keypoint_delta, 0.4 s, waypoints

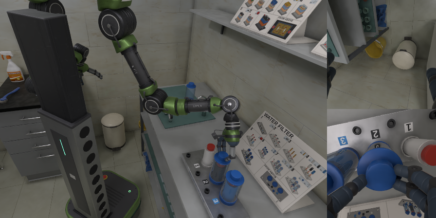R 302 669 642, -4 100 3, -18 -4 98, 34, tips 0 -28 145, 12 25 146, -12 22 145. L -492 646 1301, 34 90 27, -93 37 -7, 126, tips 0 75 145, 12 -74 147, -12 -74 147. Base. Camera 883, 2 56 83, 100 -4 0

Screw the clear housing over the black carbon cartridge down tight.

R496499499471499525541502480t500520494i500486496m500491497 L499500500500500501500500501 B500500500
